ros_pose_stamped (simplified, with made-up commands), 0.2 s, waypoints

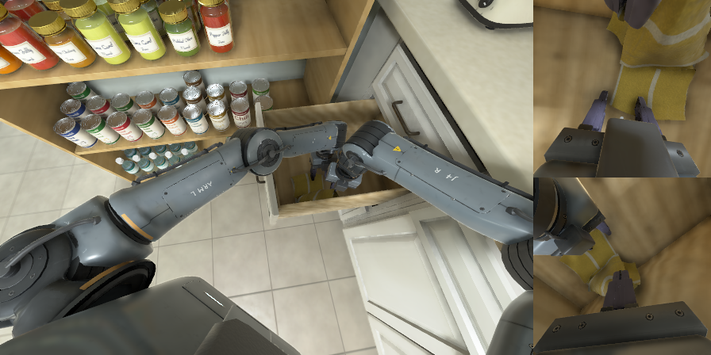R 510 -75 574, 2 -8 -100, 21 -97 8, 2. L 571 -19 470, -27 -25 -93, -61 79 -4, 50. Base. Head 31 69. Camera 208 29 1184, 31 19 -93, 52 -85 0
right_pose: {position: {x: 0.5103, y: -0.0752, z: 0.5742}, orientation: {x: 0.994, y: 0.105, z: 0.005, w: 0.040}}
right_gripper: {position: 0.0019}
left_pose: {position: {x: 0.5706, y: -0.0188, z: 0.4698}, orientation: {x: 0.313, y: -0.932, z: 0.075, w: 0.168}}
left_gripper: {position: 0.0502}
base: {forward: 0.0000, left: 0.0000, turn_left: 0.000}
head: {pan: 0.548, tilt: 1.201}

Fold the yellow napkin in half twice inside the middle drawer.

right_pose: {position: {x: 0.5093, y: -0.0745, z: 0.5742}, orientation: {x: 0.994, y: 0.105, z: 0.005, w: 0.040}}
right_gripper: {position: 0.0004}
left_pose: {position: {x: 0.5758, y: -0.0040, z: 0.4641}, orientation: {x: 0.336, y: -0.930, z: 0.063, w: 0.135}}
left_gripper: {position: 0.0504}
base: {forward: 0.0000, left: 0.0001, turn_left: 0.000}
